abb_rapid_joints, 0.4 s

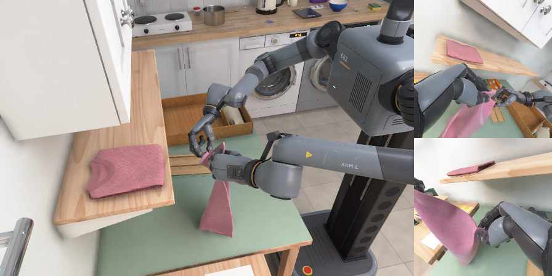R joints 38 45 -47 108 54 -39 67, 600 14 1040, -11 73 -67, 99 15 0, 0, tips 17 40 122, 25 58 124, 6 56 123, -14 42 56. L joints 67 93 -71 117 148 -18 17, 572 151 1160, -7 -88 -47, -100 8 0, 0, tips 17 -38 125, 24 -53 125, 6 -51 125, -14 -43 56. Torso joints 738. Base. Camera 686 715 1699, -10 -76 -64, -98 17 -5
T_ROB_R: MoveAbsJ [37.5,44.9,-46.9,108.0,53.5,-39.3,66.8], vmax, fine, tool0;
T_ROB_R: g_MoveTo 0.3;
T_ROB_R: Set_thumb [17.3,40.3,122.2];
T_ROB_R: Set_index [24.5,58.2,124.3];
T_ROB_R: Set_middle [5.6,56.0,122.9];
T_ROB_R: Set_ring [-13.5,42.5,56.4];
T_ROB_L: MoveAbsJ [67.1,92.6,-70.6,116.5,147.7,-18.4,17.3], vmax, fine, tool0;
T_ROB_L: g_MoveTo 0.0;
T_ROB_L: Set_thumb [16.6,-38.3,124.6];
T_ROB_L: Set_index [24.0,-52.6,125.4];
T_ROB_L: Set_middle [5.6,-51.1,125.0];
T_ROB_L: Set_ring [-13.6,-43.1,56.5];
Set_torso [738.4];
Set_base [0.0,0.0,0.0];

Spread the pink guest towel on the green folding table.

T_ROB_R: MoveAbsJ [44.1,48.2,-47.6,110.8,52.0,-48.9,70.3], vmax, fine, tool0;
T_ROB_R: g_MoveTo 0.0;
T_ROB_R: Set_thumb [19.3,55.2,116.1];
T_ROB_R: Set_index [23.5,49.3,121.2];
T_ROB_R: Set_middle [5.6,50.1,120.0];
T_ROB_R: Set_ring [-13.3,41.7,56.8];
T_ROB_L: MoveAbsJ [60.0,89.3,-62.9,112.6,144.5,-20.8,18.8], vmax, fine, tool0;
T_ROB_L: Set_thumb [19.8,-63.4,114.8];
T_ROB_L: Set_index [22.9,-38.5,119.5];
T_ROB_L: Set_middle [5.6,-40.6,119.4];
T_ROB_L: Set_ring [-13.4,-42.5,56.0];
Set_torso [740.3];
